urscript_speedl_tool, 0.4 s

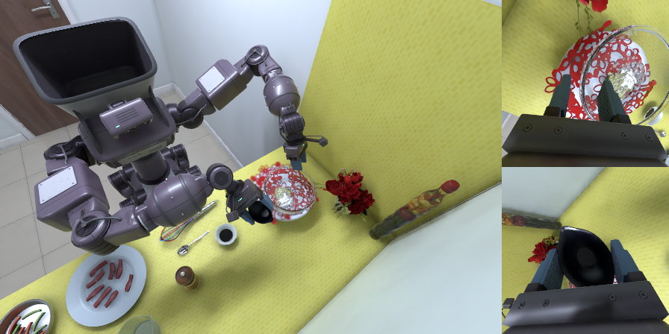R 65 652 283, 73 58 -37, -69 63 -36, 68. L 232 714 521, 31 89 -32, -48 -15 -87, 41. Camera 893, 4 82 57, 100 -5 0

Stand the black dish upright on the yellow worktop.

speedl(in_tool([0.069, 0.258, 0.027, -1.00, 0.23, -0.64]), a=5) # right
rq_move(85) # right
speedl(in_tool([-0.011, -0.002, -0.173, 0.00, 0.00, 0.00]), a=5) # left
rq_move(144) # left
